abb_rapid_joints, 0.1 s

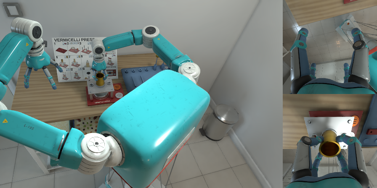R joints 91 37 -88 80 -82 78 47, 515 -123 175, 0 0 -100, -98 -21 0, 47, tips 0 -29 123, 29 0 123, 0 31 123, -32 0 123. L joints 98 57 -60 93 -72 109 -28, 449 207 409, 0 0 -100, 0 -100 0, 126, tips 0 73 123, 73 0 123, 0 -73 123, -73 0 123. Torso joints 483. Base. Camera -186 401 973, 39 -56 -73, -73 -67 12
T_ROB_R: MoveAbsJ [91.2,37.4,-87.7,80.4,-81.5,77.7,47.3], vmax, fine, tool0;
T_ROB_R: g_MoveTo 47.2;
T_ROB_R: Set_thumb [0.0,-29.4,122.9];
T_ROB_R: Set_index [29.1,0.0,122.8];
T_ROB_R: Set_middle [0.0,31.3,123.1];
T_ROB_R: Set_ring [-31.8,0.0,123.1];
T_ROB_L: MoveAbsJ [98.1,56.6,-60.0,92.7,-71.7,109.2,-27.9], vmax, fine, tool0;
T_ROB_L: g_MoveTo 126.1;
T_ROB_L: Set_thumb [0.0,72.7,123.1];
T_ROB_L: Set_index [72.8,0.0,123.1];
T_ROB_L: Set_middle [0.0,-72.8,123.1];
T_ROB_L: Set_ring [-72.8,0.0,123.1];
Set_torso [483.2];
Set_base [0.0,0.0,0.0];

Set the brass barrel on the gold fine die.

T_ROB_R: MoveAbsJ [91.3,37.3,-87.7,80.2,-81.5,77.8,47.3], vmax, fine, tool0;
T_ROB_R: g_MoveTo 51.0;
T_ROB_R: Set_thumb [0.0,-31.9,122.9];
T_ROB_R: Set_index [31.6,0.0,122.8];
T_ROB_R: Set_middle [0.0,33.8,123.1];
T_ROB_R: Set_ring [-34.3,0.0,123.1];
Set_base [0.2,0.0,0.0];
